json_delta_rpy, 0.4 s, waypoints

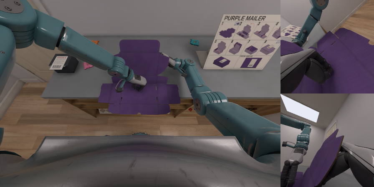R 546 -64 865, -23 89 -39, 43 46 78, 96, tips 14 -15 120, 21 106 124, 4 106 125. L 442 7 776, 3 7 -100, -15 99 6, 0, tips 12 -39 120, 22 -45 124, 3 -49 124. Base. Head 0 63. Camera 154 -1 1281, 45 0 -89, 0 -100 0

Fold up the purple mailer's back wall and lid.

{"right": {"position": {"x": -21.3, "y": 10.6, "z": -0.8}, "rotation": {"roll": -4.8, "pitch": -9.0, "yaw": 5.4}, "thumb": {"thumb_x": 3.9, "thumb_y": -1.3, "thumb_z": 0.1}, "index": {"index_x": 0.0, "index_y": -0.1, "index_z": 0.0}}, "left": {"position": {"x": -4.4, "y": 5.8, "z": -9.6}, "rotation": {"roll": -2.0, "pitch": -7.3, "yaw": -0.1}, "thumb": {"thumb_x": 0.0, "thumb_y": -0.8, "thumb_z": 0.5}, "index": {"index_x": 1.0, "index_y": -3.6, "index_z": 1.4}, "middle": {"middle_x": -0.5, "middle_y": -4.3, "middle_z": 2.7}}, "base": {"forward": 0.2, "left": -0.2, "turn_left": 0.0}, "head": {"pan": -0.3, "tilt": -0.1}}
